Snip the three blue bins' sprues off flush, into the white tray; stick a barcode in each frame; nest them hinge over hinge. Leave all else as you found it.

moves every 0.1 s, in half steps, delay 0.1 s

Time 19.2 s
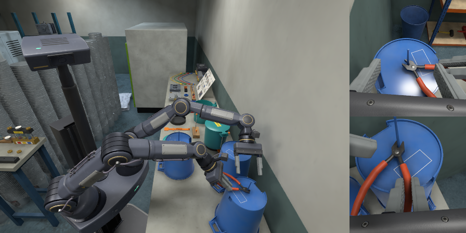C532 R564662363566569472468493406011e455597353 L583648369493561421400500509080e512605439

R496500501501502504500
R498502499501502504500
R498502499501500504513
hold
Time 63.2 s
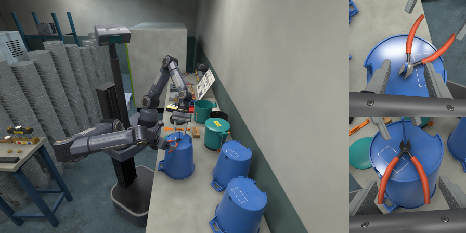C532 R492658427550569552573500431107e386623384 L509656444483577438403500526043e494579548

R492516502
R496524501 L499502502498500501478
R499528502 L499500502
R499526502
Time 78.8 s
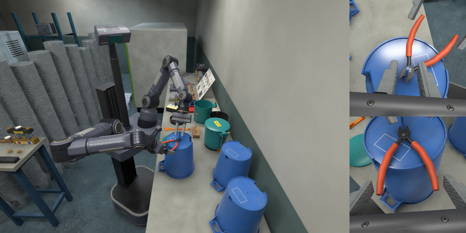C532 R491665428550569551571500430106e385626382 L509657444484577438403500525042e494579548

L499500502500500500537
L499500502
hold
hold
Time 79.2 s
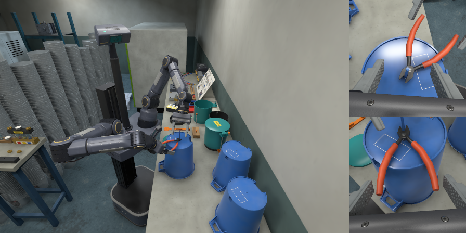C532 R491665428550569551571500430106e385626382 L509657444484577438403500525079e494579548

L499498504
L500494506
L502488512
L503480518
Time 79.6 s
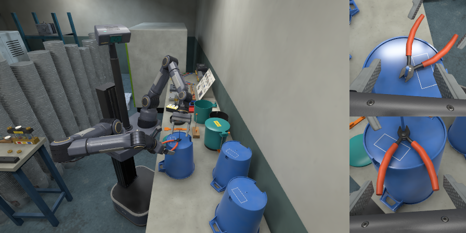C532 R491665428550569551571500430106e385626382 L509656445484577438403500525079e494579548

L504474522
L504476520
L502484514
L500492508
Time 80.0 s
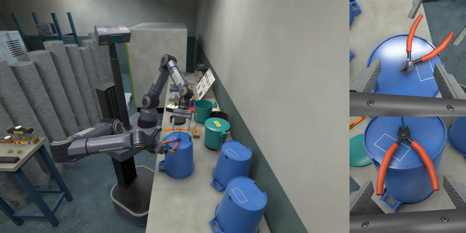C532 R491665428550569551571500430106e385626382 L510651449484577438403500525079e491577552

L499496504
hold
hold
R499486502 L500494506
R499472502 L499488511
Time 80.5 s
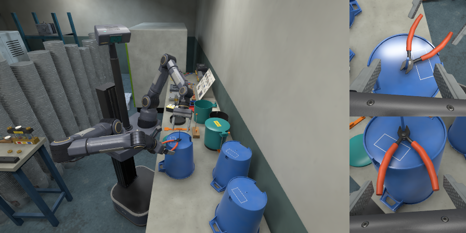C532 R491665428550569551571500430106e385626383 L510651449484577438403500525079e490577553

R499466502 L501482516
R499468504498500501460 L502480520
R506476505498496501460 L501484518
R512486507499490502460 L501490510
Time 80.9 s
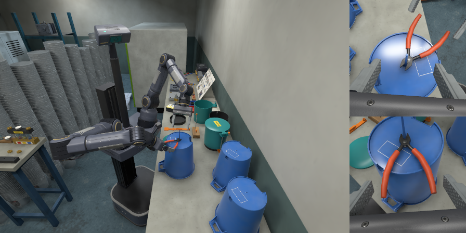C532 R491658428550570551571500430106e386623383 L511647452484577438403500525079e488576556

R523496508497484505500 L499496504
R532500509495478506500
R537502512496474507460
R537500512496474507460 L499498502
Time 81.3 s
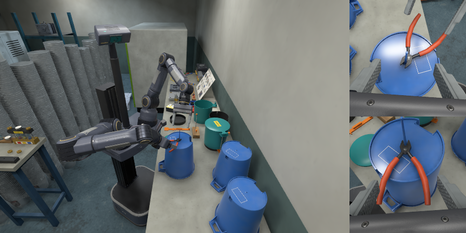C532 R497658429540573556580501440073e399625381 L511647453484577438403500525079e487576556

R533502511496476507468
R526506509495482506500
R516512506497488503500
R505518503
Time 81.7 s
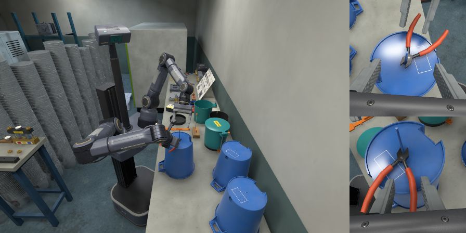C532 R504659431527576559589504454034e412627381 L511646453484577438403500525079e487576556

R501520502500498500500
R499518502
R501512502
R499508502
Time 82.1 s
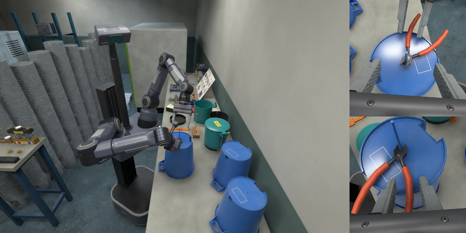C532 R504663431526576560589504456034e413629380 L511646453484577438403500525079e487576556

hold
hold
R499500502500500500466
hold
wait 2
